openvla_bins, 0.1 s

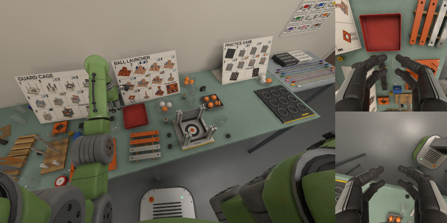R 598 183 535, 0 58 81, -85 43 -31, 29, tips 19 -23 146, 18 23 147, -18 23 147, -18 -23 147. L -267 -25 696, 1 58 82, 20 80 -57, 17, tips 18 16 146, 18 -17 146, -18 -16 146, -18 17 146. Base. Camera 732, 0 -58 -81

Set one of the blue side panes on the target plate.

128 128 128 128 128 128 60 128 128 128 128 128 128 128 128 128 128 128 128 105 133 125 128 128 128 34 128 128 128 128 128 128 128 128 128 128 128 128 128 128 128
